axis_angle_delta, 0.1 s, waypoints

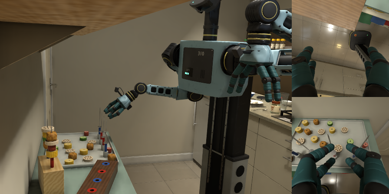R 328 -440 170, 77 -18 -62, -22 -98 0, 23, tips 19 -20 131, 19 20 131, -19 20 131, -19 -20 131. L 270 435 427, 0 0 -100, 0 -100 0, 112, tips 19 66 131, 19 -66 131, -19 -66 131, -19 66 131. Base. Camera 937 971 548, -50 -85 -18, -86 50 4

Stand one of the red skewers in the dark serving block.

right position: 0.3 2.3 -7.8; rotation: -0.06 -0.39 0.92 8.3; gripper: 2.3; thumb: 0.0 0.1 0.0
left position: 0.1 -0.1 0.0; rotation: 0.97 0.15 0.18 0.2
base: 0.0 0.0 0.0
